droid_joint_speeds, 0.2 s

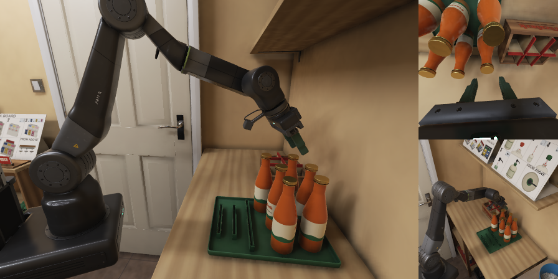R joints 8 35 75 -6 35 11, 702 -175 227, 56 -15 -82, 26 97 0, 48. Torso joints 463. Base. Camera 281 -590 414, 31 90 -29, 94 -33 -1

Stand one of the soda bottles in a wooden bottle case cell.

[0.01, 0.07, 0.08, -0.01, -0.14, 0.01, 0.56, 0.000, 0.000, 0.000, 0.00]
